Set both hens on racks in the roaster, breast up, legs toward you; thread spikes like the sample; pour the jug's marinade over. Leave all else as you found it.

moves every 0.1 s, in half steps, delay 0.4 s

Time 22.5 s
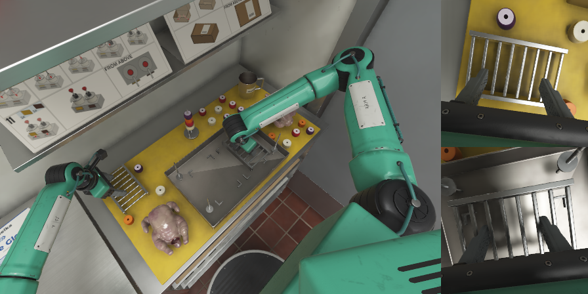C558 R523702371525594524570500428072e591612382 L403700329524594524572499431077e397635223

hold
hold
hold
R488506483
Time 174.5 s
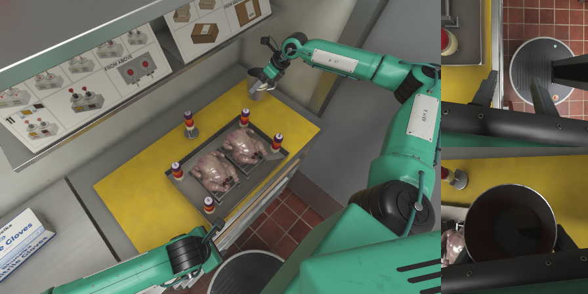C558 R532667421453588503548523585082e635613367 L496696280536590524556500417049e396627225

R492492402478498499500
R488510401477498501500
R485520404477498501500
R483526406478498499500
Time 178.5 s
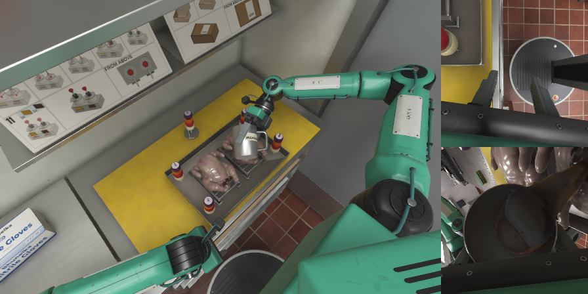C558 R517670353456549425548583526082e628617371 L496696280536590524556500417049e396627225

R501500494492500498500
R502498492494500499500
R502496492496500499500
R500496490
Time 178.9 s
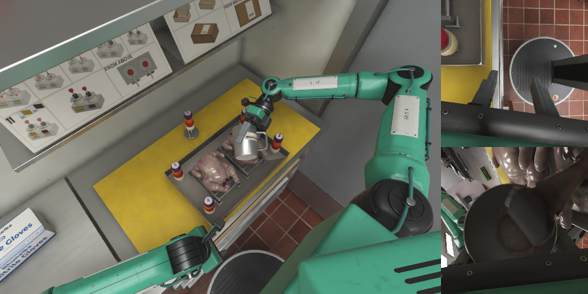C558 R517670353456544422548585521082e628618371 L496696280536590524556500417049e396627225

R492496480502500500500
R481496467508500502500
R466494451512500501500
R454494442514500501500e470490516
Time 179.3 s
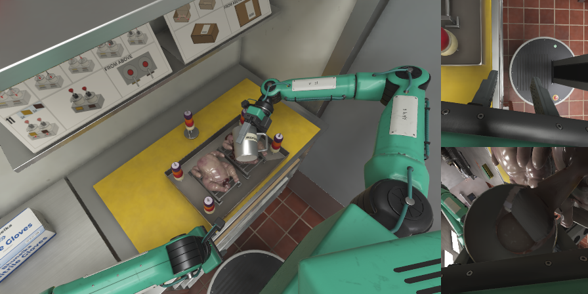C558 R518671352456541420549585517082e627619371 L496696280536590524556500417049e396627225

R444496438510500500500e454492520
R439496437e443496524
R428498430498500500500e424500528
R426500430494500501500e418506526
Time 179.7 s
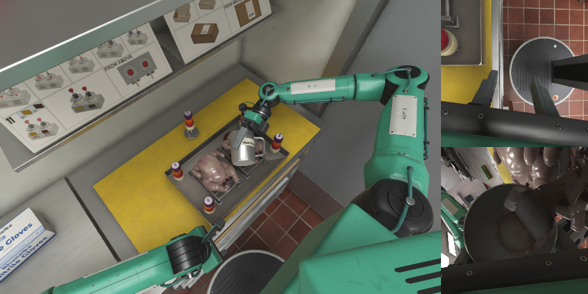C558 R514670346456545422549585521082e626618372 L497696280536590524556500417049e396627225

R443500444490500500500e432510519
R466498468490500500500
R480498487490500500500
R485498501490502500500
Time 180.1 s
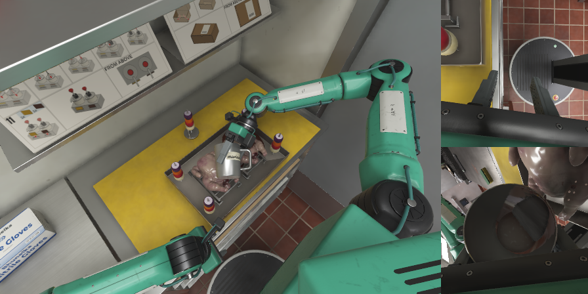C558 R500670333456548424549584524082e614617377 L496696280536590524556500417049e396627225

R487500505490502500500
R488500506488500499500
R493500505488500499500
R496502501488500499500
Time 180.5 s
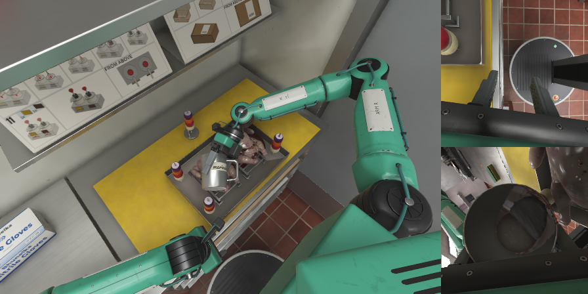C558 R491671325456542420549585518082e603619380 L496696280536590524556500417049e396627225

R498500498488500499500
R501500496488500499500
R500498498488500499500
R502494498486500499500
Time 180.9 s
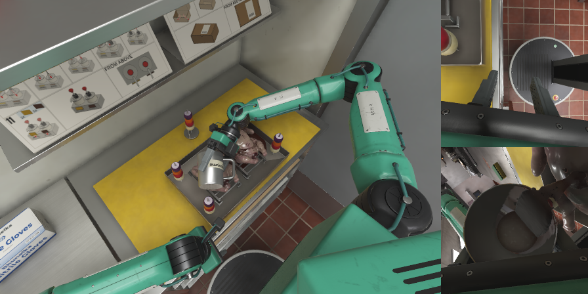C558 R488671327456535417550586511082e601622380 L496696280536590524556500417049e396627225

R502490498486500499500
R502490500485500501500
R502490500485500501500
R504490501484500498500
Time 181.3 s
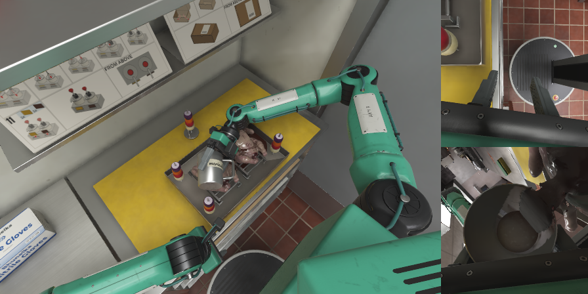C558 R488672327456528414550586503082e600626380 L496696280536590524556500417049e396627225

R504490501484500498500
R503490503484500498500
R503490503484500498500
R503490503485500501500
